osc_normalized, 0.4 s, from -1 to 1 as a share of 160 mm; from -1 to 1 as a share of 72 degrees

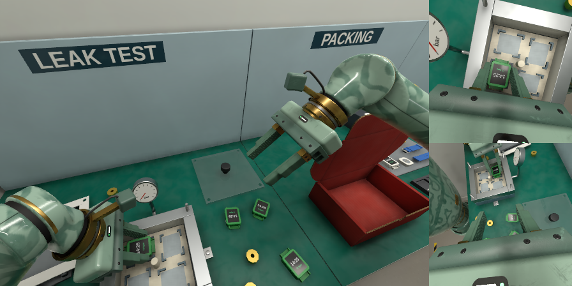R 396 -190 223, 2 72 -70, 100 -2 0, 60. L 394 68 68, 10 -43 -90, -99 -1 -11, 39. Base. Camera 195 -27 475, 74 -25 -63, -32 -95 0

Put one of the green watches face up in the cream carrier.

[0.000, 0.000, 0.000, 0.000, 0.000, 0.000, -0.08, -0.005, -0.008, -0.016, -0.009, 0.012, 0.000, 0.49, 0.000, 0.000, 0.000]
